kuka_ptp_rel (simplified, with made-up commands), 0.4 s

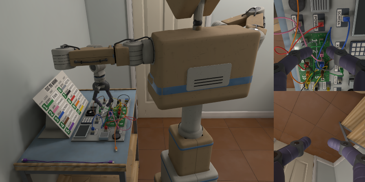R joints 110 43 -112 136 -72 -5 76, 322 -253 232, 17 4 -98, -26 97 0, 26, tips 0 -21 146, 0 21 147. L joints 89 87 -98 135 -83 -5 33, 213 432 180, -1 -2 -100, 26 97 -2, 21, tips 0 19 146, 0 -19 146. Torso joints 662. Base. Camera -842 430 772, 88 -16 -45, -20 -98 -5

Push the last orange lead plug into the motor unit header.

R: PTP_REL {A1 0.83, A2 -0.09, A3 -0.54, A4 0.05, A5 0.41, A6 0.45, A7 0.05}
R: GRIP(25.8)
L: PTP_REL {A1 24.50, A2 -8.26, A3 -30.06, A4 -0.75, A5 0.42, A6 6.11, A7 6.09}
L: GRIP(21.1)
SET_torso({t1 -2.0})
